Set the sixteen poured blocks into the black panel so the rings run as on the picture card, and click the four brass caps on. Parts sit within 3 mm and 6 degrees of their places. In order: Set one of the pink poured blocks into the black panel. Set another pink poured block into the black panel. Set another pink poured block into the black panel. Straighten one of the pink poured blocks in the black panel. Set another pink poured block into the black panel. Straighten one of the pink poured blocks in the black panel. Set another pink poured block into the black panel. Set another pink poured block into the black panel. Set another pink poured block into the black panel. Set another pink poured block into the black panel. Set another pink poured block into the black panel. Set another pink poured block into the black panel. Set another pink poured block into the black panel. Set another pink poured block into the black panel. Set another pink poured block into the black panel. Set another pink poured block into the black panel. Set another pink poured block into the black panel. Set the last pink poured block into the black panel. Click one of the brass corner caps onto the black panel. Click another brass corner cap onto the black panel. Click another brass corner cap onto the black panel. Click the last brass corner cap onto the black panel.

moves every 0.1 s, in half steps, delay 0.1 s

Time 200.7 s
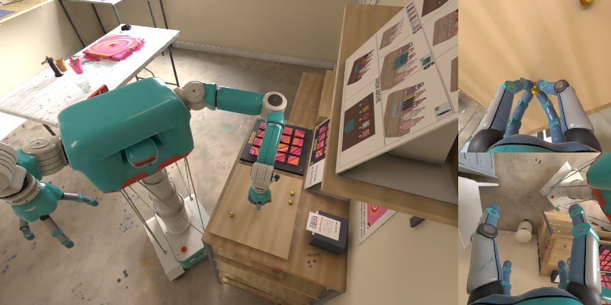C550 R394631307499600501584500555126t500427623i572500623m500572623r428500623e332611294 L526719367500600500600500490012t500513623i512500622m500488623r486500623e540649440

L577496612502474499500
L578496609502476499500
L577498612500476500500
L577498612500474500500
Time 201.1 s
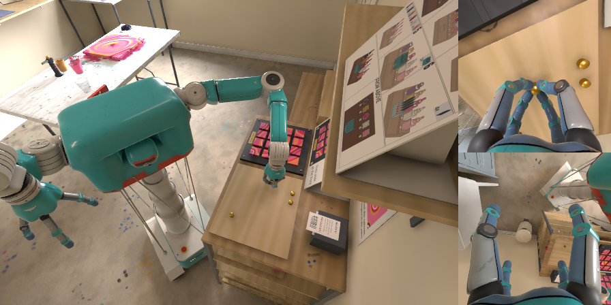C550 R394631307499600501584500555126t500427623i572500623m500572623r428500623e332611294 L543719391500600500600500510012t500513623i512500622m500488623r486500623e538640462

L577496612502474499500
L579496611502476499500
L578496609500476500500
L577496612500474500500
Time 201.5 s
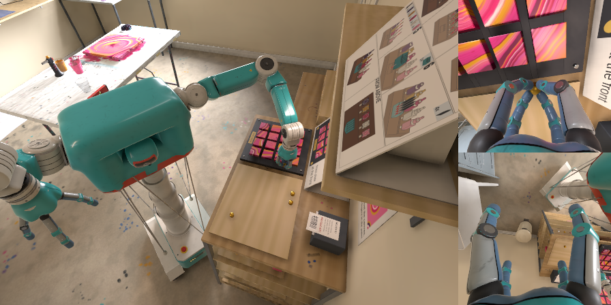C550 R394631307499600501584500555126t500427623i572500623m500572623r428500623e332611294 L561720415500600500596500529012t500513623i512500622m500488623r486500623e532632475

L577496612499474498500i479500486m499522485
L577496612499476498500
L578496609502476499500
L578496609502474499500
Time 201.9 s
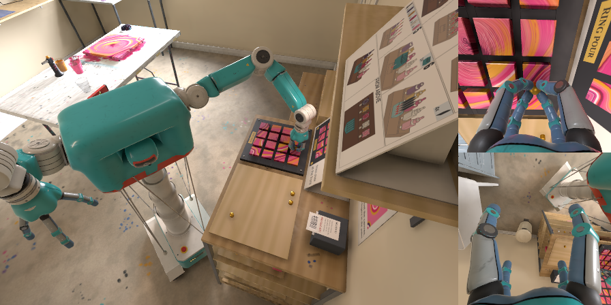C550 R394631308499600501584500555126t500427623i572500623m500572623r428500623e332611294 L576720436500600499589500545012t500513623i512500622m500488622r486500623e530629479

L576500610500474500500i479500487m499522486
L575500609500476500500
L563504593502480499500e517544480
L552506574500484497500e517544475
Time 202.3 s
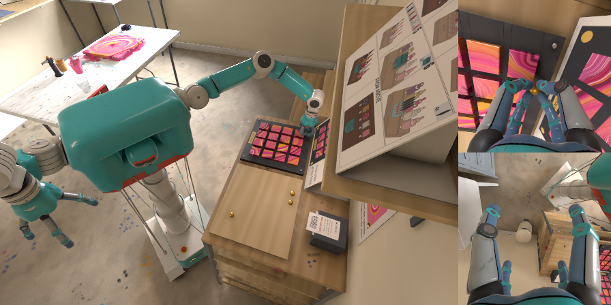C550 R394631308499600501584500555126t500427623i572500623m500572623r428500623e332611294 L595720463499600500578501563012t500513623i512500622m500488622r486500623e532637477

L533504545500490497500m499522486
L515506524502494499500t500487492i482501490m499519489r520501488
L505504511t500489493i486501492m498515491r517501490
L502502503t500489494m498515492
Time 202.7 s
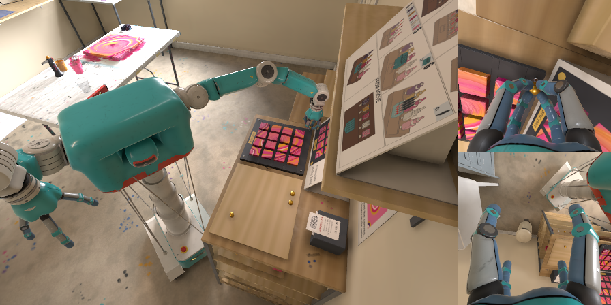C550 R394631307499600501584500555126t500427623i572500623m500572623r428500623e332611294 L602722471500600500574500568012t500513623i512500623m500488622r486500623e534642474

Li485501492m498515492
Li485501492m498516492
Li485501492m498516492
Li485501492m498516491
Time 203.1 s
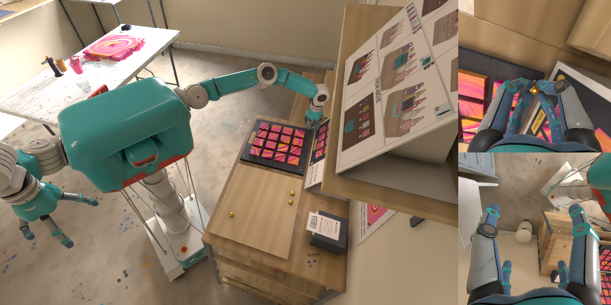C550 R394631307499600501584500555126t500427623i572500623m500572623r428500623e332611294 L602723471500600500573500568013t500513623i512500623m500487623r486500623e534643474

Lm498516491r517501491
Li485501492m498516491r517501491
Li485501492m498516491r517501491
Li485501492m498516491
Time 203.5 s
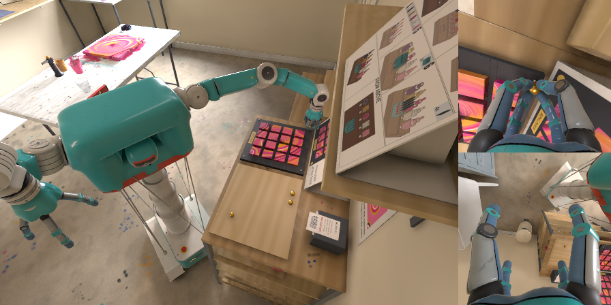C550 R394631308499600501584500555126t500427623i572500623m500572623r428500623e332611294 L602723471500600500573500568013t500513623i512500623m500487623r486500623e534643474

L498498501i485501492m498516491r517501490
L500504503i485501492m498516491r517501490
L498510504i485501492m498516491r517501490
L498514501i485501492m498516491
L498512501i485501492m498516491r517501491
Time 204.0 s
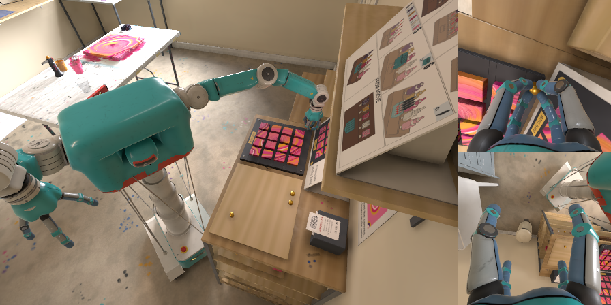C550 R394631308499600501584500555126t500427623i572500623m500572623r428500623e332611294 L602724472500600500573499568013t500513623i512500623m500487623r486500623e534644473

L498510501i485501492m498516491r517501491
L500508500i485501492m498516491r517501491
L500508500i485501492m498516491r517501490
L498508501i485501492m498516491r517501490
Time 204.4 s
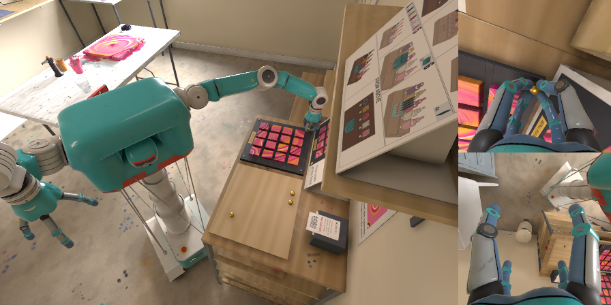C550 R394631308499600501584500555126t500427623i572500623m500572623r428500623e332611294 L602727472500600500573500568013t500513623i512500623m500487623r486500623e534646473

L498510501t500488493i484501491m498517490r518501489
L498512501t500486492i482501489m498519488r520501488
L498512501t500485491i479501487m498521487r522501486
Lt500484491i479501487m498522486r523501486
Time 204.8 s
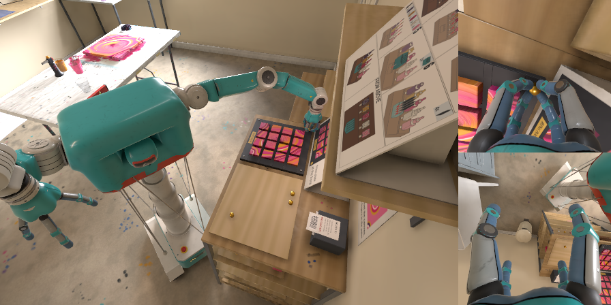C550 R394631307499600501584500555126t500427623i572500623m500572623r428500623e332611294 L602728472501600500573499568012t500513622i512500622m500487622r486500622e534647472

Li479501487m498522486r523501485
Li479501487m498522486r523501485
Li479501487m498522486r523501485
Li479501487m498522486r523501486
Li479501487m498522486r523501486
L498504501i479501487m498522486r523501486
L500498500i479501487m498522486r523501486
L501496502i479501487m498522486r523501485
L501492502i479501487m498522486r523501485
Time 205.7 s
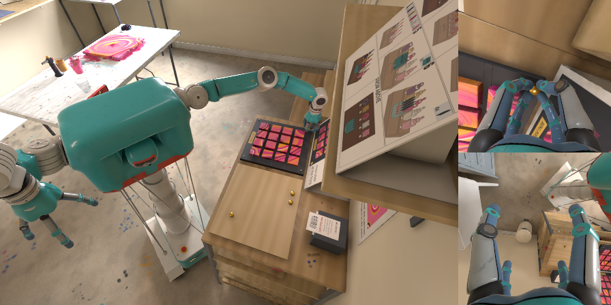C550 R394631307499600501584500555126t500427623i572500623m500572623r428500623e332611294 L602728472500600500573500568012t500513622i512500622m500487622r486500622e534647472

Li479501487m498522486r523501485
Li479501487m498522486r523501485
Li479501487m498523486r523501485
Li479501487m498523486r523501485
L498494501t499485491i479501487m498523486r523501486
Lt499485491i479501487m498523485r523501485
Lt499485491i479501487m498523485r523501485
